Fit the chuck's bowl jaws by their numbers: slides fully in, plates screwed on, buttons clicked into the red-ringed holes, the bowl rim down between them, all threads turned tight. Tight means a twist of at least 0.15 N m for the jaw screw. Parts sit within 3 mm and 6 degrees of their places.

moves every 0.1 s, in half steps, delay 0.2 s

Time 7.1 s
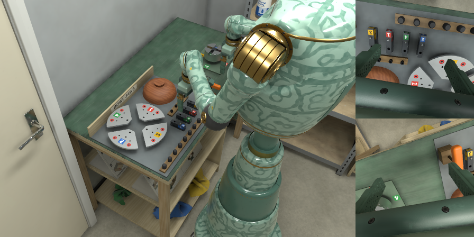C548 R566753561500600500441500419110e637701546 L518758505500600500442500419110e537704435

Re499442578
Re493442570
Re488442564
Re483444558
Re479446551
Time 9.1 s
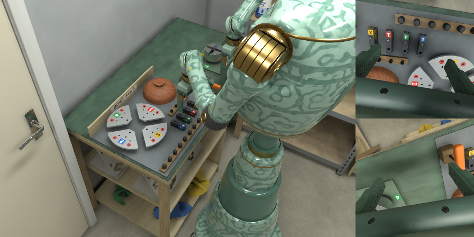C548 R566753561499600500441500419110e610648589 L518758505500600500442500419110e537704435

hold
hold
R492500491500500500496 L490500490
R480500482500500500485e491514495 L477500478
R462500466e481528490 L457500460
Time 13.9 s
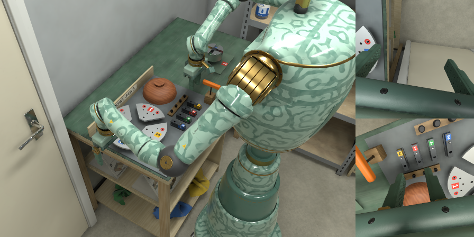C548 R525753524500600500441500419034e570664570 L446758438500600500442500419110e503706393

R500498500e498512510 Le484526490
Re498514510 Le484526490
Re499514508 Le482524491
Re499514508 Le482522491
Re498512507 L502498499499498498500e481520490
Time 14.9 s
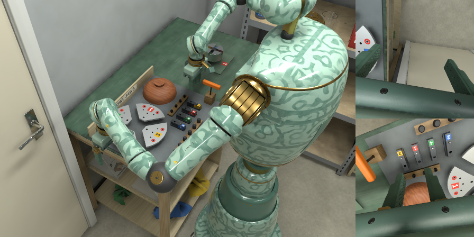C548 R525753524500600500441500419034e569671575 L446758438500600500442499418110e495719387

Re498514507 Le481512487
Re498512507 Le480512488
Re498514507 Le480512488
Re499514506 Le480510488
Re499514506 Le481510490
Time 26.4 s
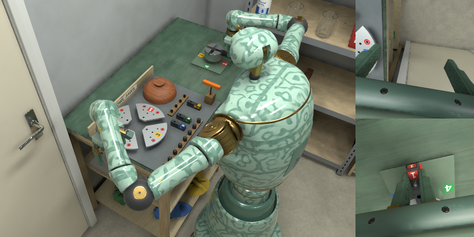C548 R576779616500600500448500414016e645720594 L446758438500600500442499419110e477731379

R489498506
R489498506
R489498506
R491498505
R491498505
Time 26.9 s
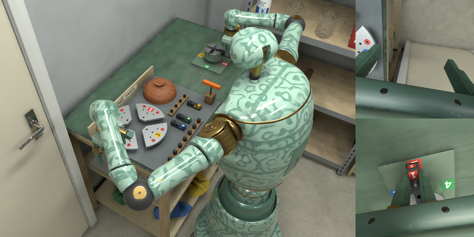C548 R573779618500600500448500414016e641720596 L446758438500600500442499419110e477731379

R489498506
R489498506
R491498505
R491498505
R491498505
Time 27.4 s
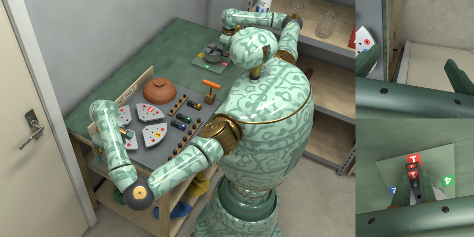C548 R570779619500600500448500414016e638719597 L446758438500600500442499419110e477731379

R492498506501500502500
R498500501500500500500
R498498501501500502500
hold
hold
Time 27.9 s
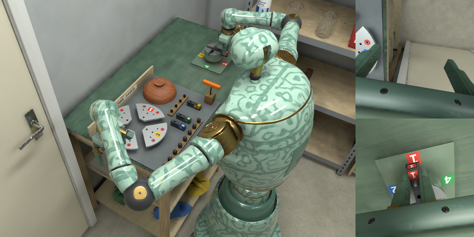C548 R570779620501600499449500414016e638719597 L446758438500600500442499419110e477731379

hold
hold
R500498500500500500500
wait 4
R500498500
hold
hold
hold
R500500500500500500515
hold
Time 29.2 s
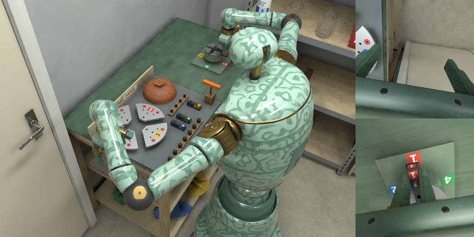C548 R570779620501600499449500414016e638719597 L446758438500600500442499419110e477731379

hold
R502498499
R502494499
R500484500501500502500
R498466501
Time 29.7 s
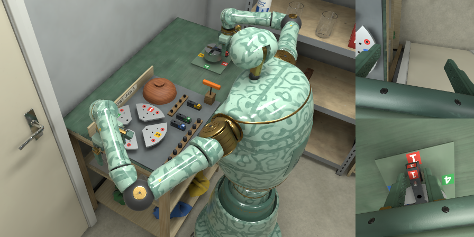C548 R570779620501600499449500414031e638719597 L446758438500600500442499419110e477731379

R500438500
R494420489
R481424464
R468442436500500500500
R457468413
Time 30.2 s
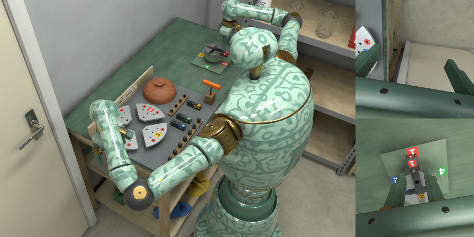C548 R569765618500600500449500414031e638717597 L446758438500600500442499419110e477731379

R451486403
R450496399
R450500399500500500503
R450502399e441470513
R449500397
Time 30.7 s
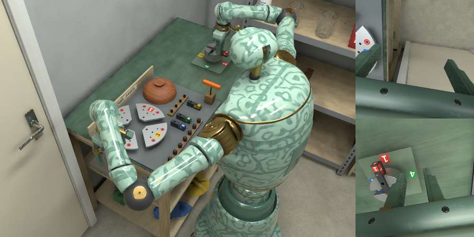C548 R558759595500600501449500414032e631713599 L446759438500600500442499419110e477731379

R449500397
R449502397
R447502398
R447500398
R449500397
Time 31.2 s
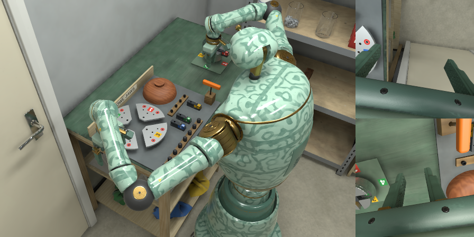C548 R545759569500600501449501414034e612705600 L446759438500600499442499419110e477731379

R450500399
R447502398
R447506398
R449514397
R452524400
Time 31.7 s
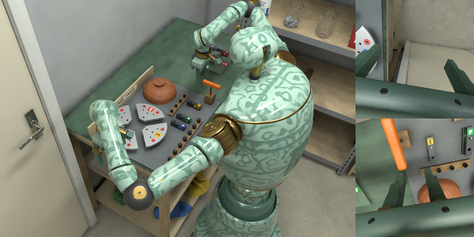C548 R532760543501600501449501414034e586697594 L446758438500600499442499419110e477731379

R451534403
R452544407
R454554409
R457560416e424544439
R461560424
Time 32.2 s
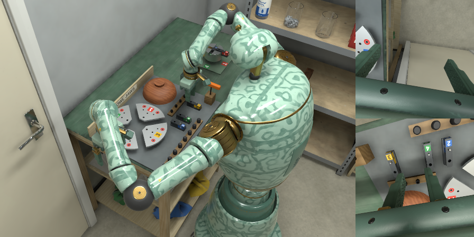C548 R520768519501600501449501414034e560696579 L446759438500600499442499419110e477731379

R468552436
R478536454
R488520473
R495510488
hold
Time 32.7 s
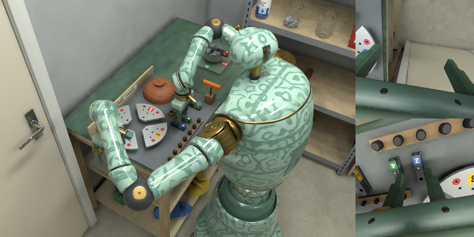C548 R512780502501600500449501414034e545705564 L446759438500600500442499419110e477731379

hold
R500498500
R500504500
R500516500
R502530499
R502544499
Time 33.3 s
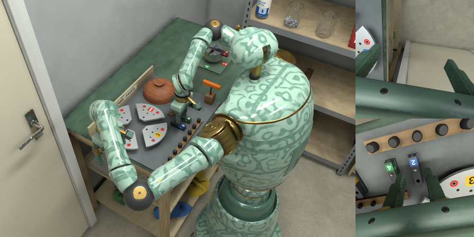C548 R511782502500600500449500414034e544707563 L446758438500600500442499419110e477731379

R502548499
R502542499
R503528500498500501500
R503514500
hold
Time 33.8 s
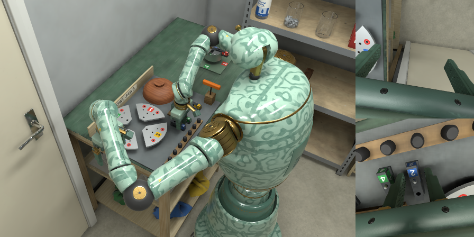C548 R511793501500600499449500414034e542714563 L446759438500600500442499419110e477731379

hold
R500498500500500500466
hold
hold
hold
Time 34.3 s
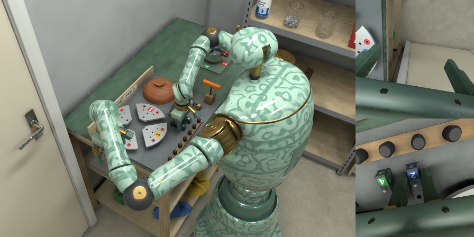C548 R512793502500600499449499414015e543715563 L446759438500600500442499419110e477731379

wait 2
R500486500
R500470500
R503444503500496500500
R506420511500492500500e516454513
R512406524500484500500e528450528
R516402539500474500500
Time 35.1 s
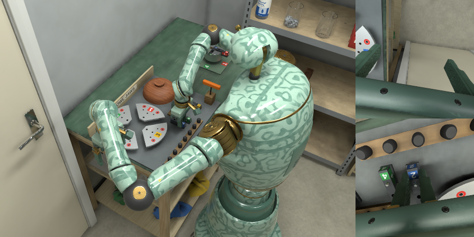C548 R512788502500600499450499414016e543711563 L446759438500600500442499419110e477731379

R523404551502468499500
R528410560502466499500
R533426574500464500500
R538444588500464500500
R542466598502464499500
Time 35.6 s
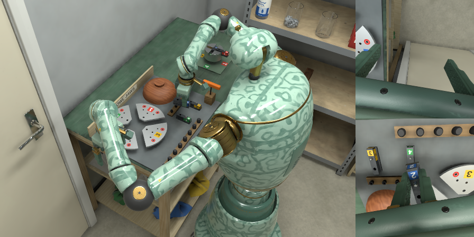C548 R516764512500600499470499405016e554698573 L446758438500600500442500419110e477731379

R544480601502464499500e582522565
R544492601502466499500
R545498602500468500500
R545500602500468500500
R547500604502468499500
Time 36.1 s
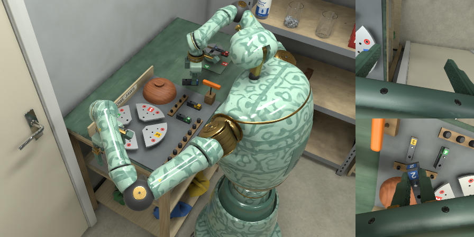C548 R527755539500600499504499400016e580702593 L446758438500600500442500419110e477731379

R544498604502468499500
R544500604502468499500
R545500602500468500500
R547502604500466500500
R547506604502466499500
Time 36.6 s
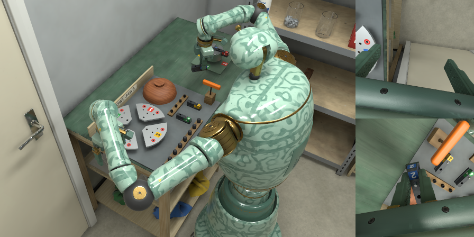C548 R538756566500600499532499405016e604710601 L446758438500600500442500419110e477731379

R544510604502468499500
R543514602502468499500
R545516602501468502500
R545518602501468502500
R545520602500468500500
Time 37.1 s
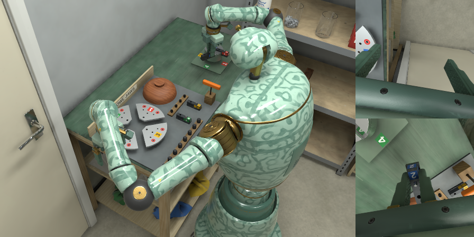C548 R548758590500600499556499417016e618716602 L446758438500600500442500419110e477731379

R544522601502468499500
R543522599503468500500
R541522593501470502500
R537518583500474500500
R528512560502480499500
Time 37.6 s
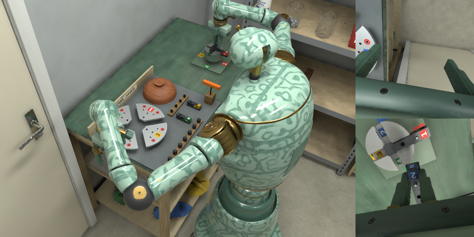C548 R559763616500600499577500436016e628721600 L446758438500600500442499419110e477731379

R518508537503488500500
R508504516
R504500505500498500500
hold
hold
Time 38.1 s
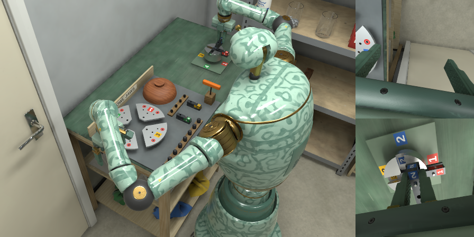C548 R565767630499600500586500448016e629723600 L446758438500600500442499419110e477731379

hold
hold
R500496500
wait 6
R504500507
R505504519
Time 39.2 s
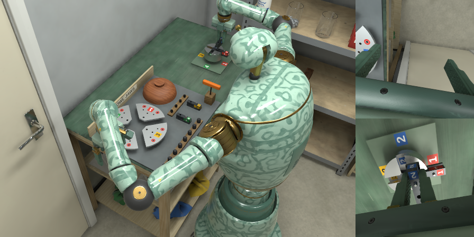C548 R565766630500600500586500449016e629723600 L446758438500600500442499419110e477731379

R512510540
R517516559
R521520573501500502500
R521522576
R517530559
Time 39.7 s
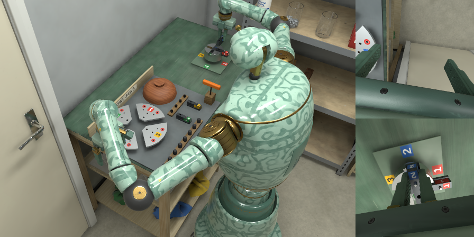C548 R567769640500600499586500449016e627724600 L446758438500600500442499419110e477731379

R509534536
R506532516
R502524506
R500512500
hold
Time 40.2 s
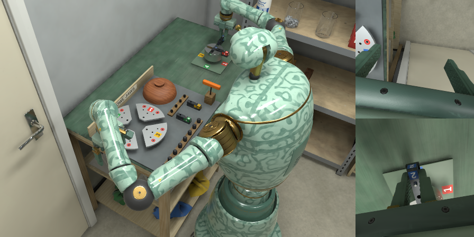C548 R570778651499600500586501449016e622727601 L446758438500600500442499419110e477731379

hold
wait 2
R499498496
R497498490
R495498488
R495496488
